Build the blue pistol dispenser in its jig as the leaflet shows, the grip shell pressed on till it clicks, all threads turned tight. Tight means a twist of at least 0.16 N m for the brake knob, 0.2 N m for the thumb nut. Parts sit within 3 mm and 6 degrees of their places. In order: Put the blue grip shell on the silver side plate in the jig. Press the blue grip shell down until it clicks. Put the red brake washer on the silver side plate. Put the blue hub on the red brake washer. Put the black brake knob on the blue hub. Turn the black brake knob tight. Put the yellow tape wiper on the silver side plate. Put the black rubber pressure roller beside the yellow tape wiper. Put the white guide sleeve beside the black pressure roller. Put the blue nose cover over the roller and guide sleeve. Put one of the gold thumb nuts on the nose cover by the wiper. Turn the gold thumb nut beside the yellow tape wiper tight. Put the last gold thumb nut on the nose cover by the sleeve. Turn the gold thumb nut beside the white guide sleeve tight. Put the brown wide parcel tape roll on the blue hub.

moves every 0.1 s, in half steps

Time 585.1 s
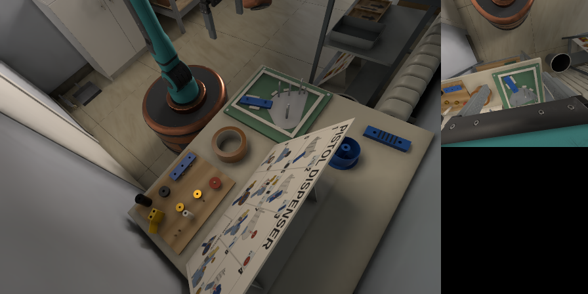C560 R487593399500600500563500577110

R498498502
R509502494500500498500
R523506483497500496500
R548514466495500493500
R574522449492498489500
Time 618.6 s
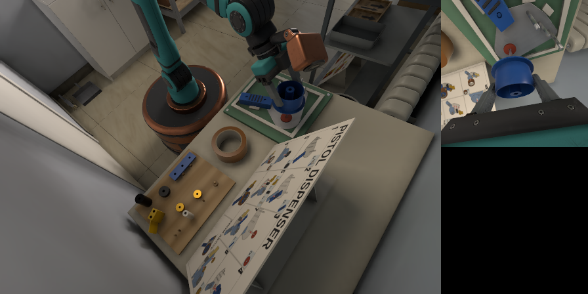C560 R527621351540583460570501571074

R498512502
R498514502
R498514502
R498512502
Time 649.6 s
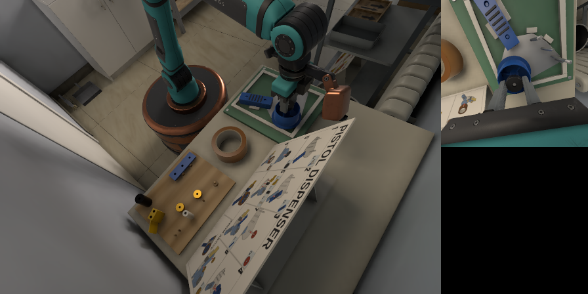C560 R526632352500600500567500574033

hold
R498498502500500500510
R498498502500500500508
hold
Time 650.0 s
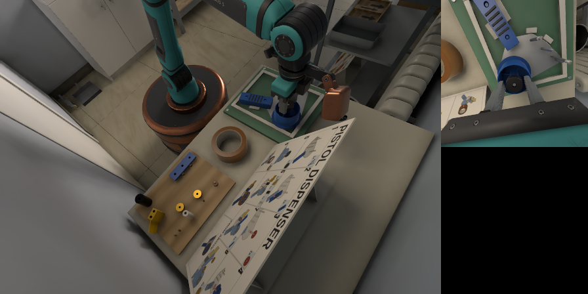C560 R526632352500600500567500574041

hold
R500498500498476500500
R500498500498432500500
R500498502500390500500
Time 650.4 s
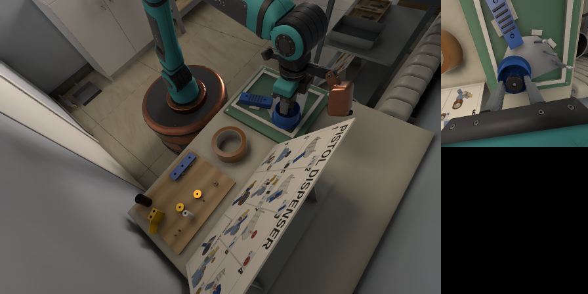C560 R526632352500600499551500586041

R498496502500366500500
R498496502500358500500
R498496500500354500500
R498498500500354500500
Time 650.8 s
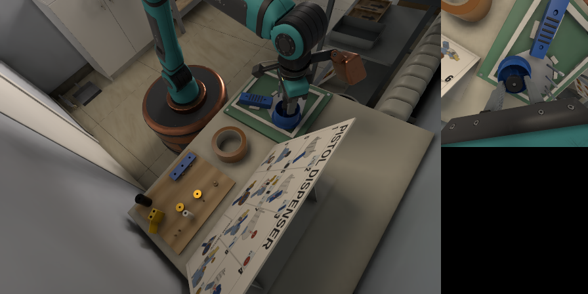C560 R526632352500600499474501597041

R498498500500354500500
R498498502500356502500
R500496502500356502500
R500498502502354502500
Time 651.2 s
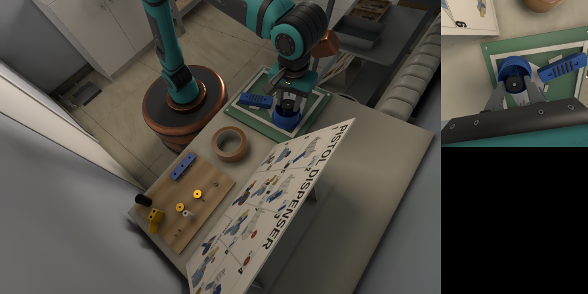C560 R526632352500600499412501548041

R500498500502354502500
R498498500502354500500
R498498502500356500500
R498496502500380500500
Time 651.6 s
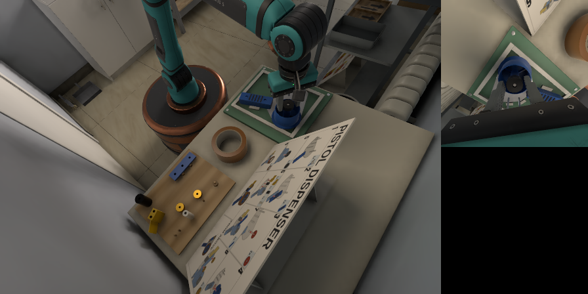C560 R526632351501600500405501468041

R498498502500424502500
R500498502500464502500
hold
R498496502500498500460
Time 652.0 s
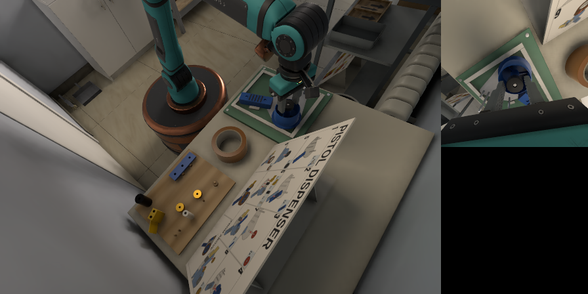C560 R526632352500600500416500446041

R498496502
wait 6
R498496502
hold
hold
R498496502500546500500
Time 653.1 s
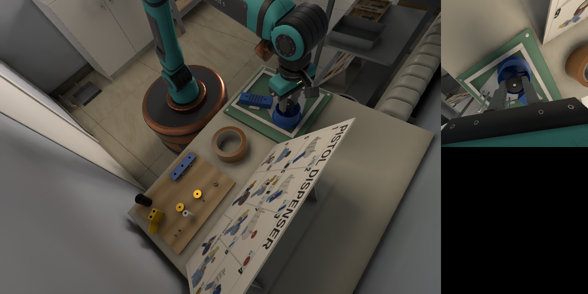C560 R526632352500600500416500446032

R498496502500592500500
R498496502500630500500
R498496502500640500500
R498496502500644500500
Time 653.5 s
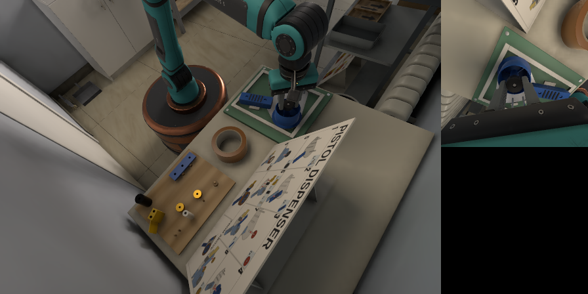C560 R526632352500600500400500502032

R498498502500644500500
R498498502500646500500
R498498502498646500500
R498496502498646500500
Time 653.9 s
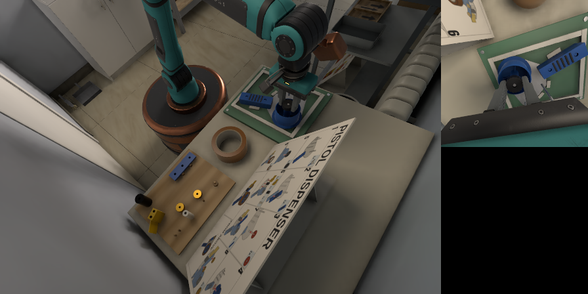C560 R526632352500600500433500575032

R498496502498646500500
R500496502498646500500
R500496502498646500500
R498496502498644500500
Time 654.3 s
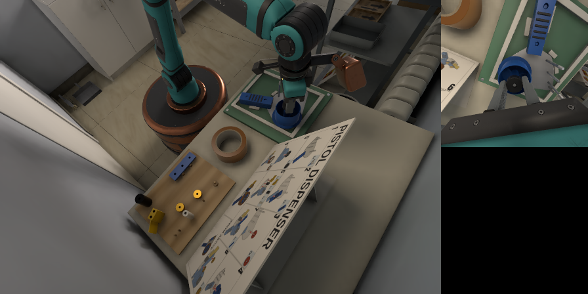C560 R526632352500600500509500600032

R498496502500638500500
R498496502500600500500
hold
hold
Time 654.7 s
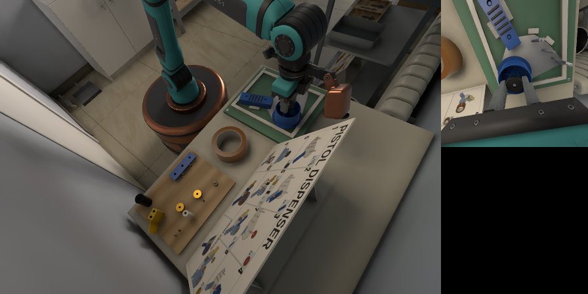C560 R526632352501600500566500575032

hold
hold
hold
R498496500500502500510
R498496500500502500509
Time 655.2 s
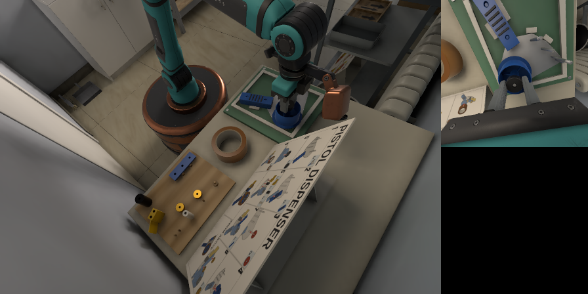C560 R526632352501600500567500574036

hold
hold
R498498502500474502500
R498498502500432502500
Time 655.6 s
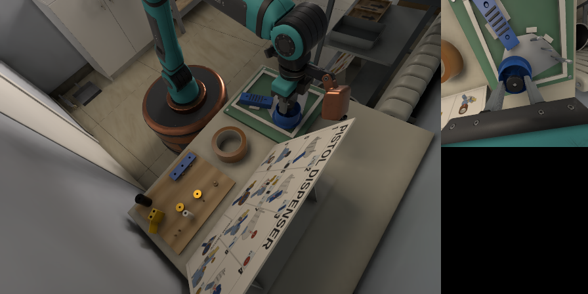C560 R526632352500600500566500575041

R498498502500390500500
R500498502500366500500
R498498502500356500500
R498496502500354500500
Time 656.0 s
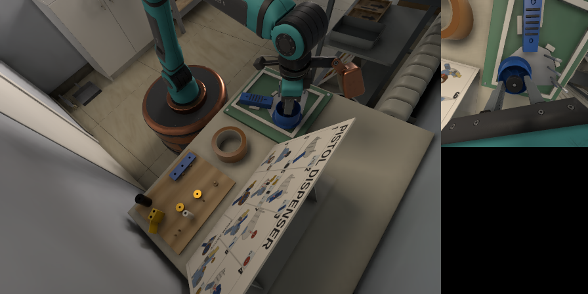C560 R526632352500600499505501600041

R498496500500354500500
R498496500502356500500
R500498500502356500500
R500498502502354502500
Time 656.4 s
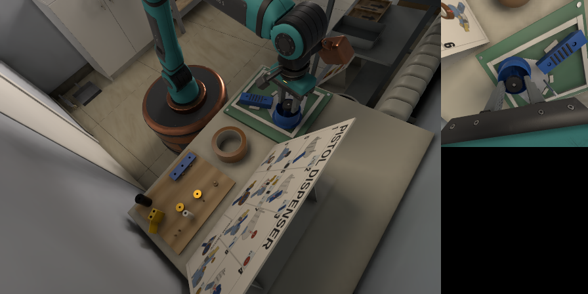C560 R526632352500600499431501572041

R500498502500354502500
R498496502500354500500
R498498502500356500500
R498496500500356500500
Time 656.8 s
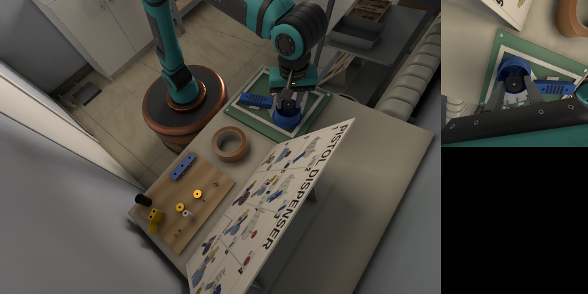C560 R526632352501600499400501498041

R498498502500380502500
R500498502500422502500
R498498502
hold
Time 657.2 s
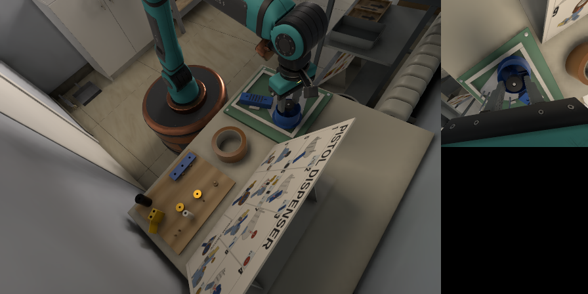C560 R526632352500600500415500447041

R498496500500498500460
hold
hold
hold
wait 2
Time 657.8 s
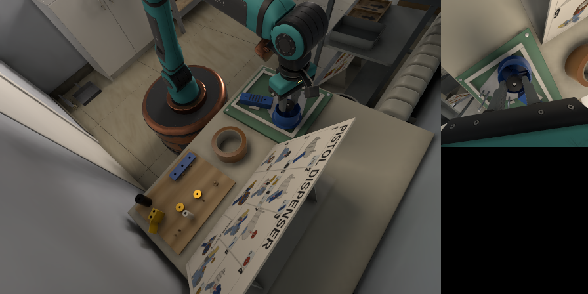C560 R526632352500600500415500447033

R498498502500546500500
R498498502500592500500
R498498502500630500500
R500498502500642500500
